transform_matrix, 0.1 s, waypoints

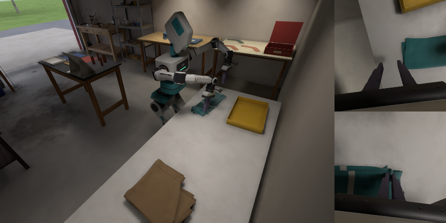R 473 -182 30, 0 -33 -94, -18 -93 32, 8. L 472 237 117, 0 0 -100, -5 -100 0, 46. Base. Camera 883 -1229 872, -49 63 -61, 81 58 -5
right matrix: 0.984 -0.178 0.004 0.473 -0.167 -0.930 -0.327 -0.182 0.062 0.321 -0.945 0.030; gripper: 0.008
left matrix: 0.998 -0.055 -0.003 0.472 -0.055 -0.998 0.001 0.237 -0.003 -0.001 -1.000 0.117; gripper: 0.046
base: 0.000 0.000 0.000

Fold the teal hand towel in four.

right matrix: 0.984 -0.176 0.003 0.473 -0.166 -0.933 -0.319 -0.180 0.059 0.314 -0.948 0.028
left matrix: 0.998 -0.055 0.006 0.473 -0.055 -0.998 0.001 0.237 0.006 -0.001 -1.000 0.116
base: 0.000 0.000 -0.001
